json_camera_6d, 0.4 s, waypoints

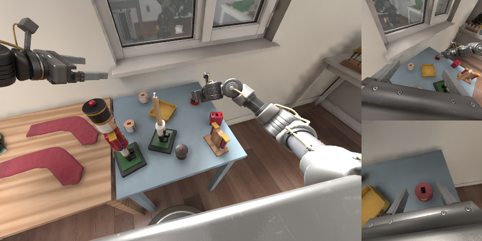R 92 -149 810, -26 -10 96, 93 -28 22, 71. L -289 -171 455, 49 -27 83, 80 51 -31, 110. Base. Camera 609, 0 -63 -78
{"right": {"position": [0.092, -0.149, 0.810], "rotation": [-0.248, -0.953, -0.171, 0.933, -0.283, 0.222], "gripper": 0.071}, "left": {"position": [-0.289, -0.171, 0.455], "rotation": [0.341, -0.816, -0.467, 0.804, 0.511, -0.305], "gripper": 0.110}, "base": [0.000, 0.000, 0.000]}

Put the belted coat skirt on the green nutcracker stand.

{"right": {"position": [0.086, -0.139, 0.845], "rotation": [-0.247, -0.954, -0.173, 0.933, -0.282, 0.222], "gripper": 0.070}, "left": {"position": [-0.289, -0.171, 0.454], "rotation": [0.342, -0.816, -0.467, 0.804, 0.511, -0.305], "gripper": 0.110}, "base": [0.000, 0.000, 0.000]}
